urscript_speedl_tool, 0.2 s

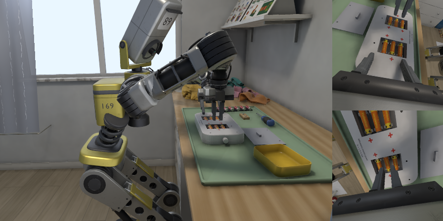R 197 296 945, 0 100 0, 100 0 1, 16. L 207 320 1115, 1 65 -76, -100 0 -2, 70. Base. Camera 383, -1 27 96, 100 2 0

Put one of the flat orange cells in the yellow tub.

speedl(in_tool([-0.001, 0.000, 0.002, 0.00, 0.00, 0.00]), a=5) # right
rq_move(218) # right
speedl(in_tool([0.000, 0.000, 0.000, 0.00, 0.00, 0.00]), a=5) # left
rq_move(93) # left
set_base([0.000, 0.000, 0.00])
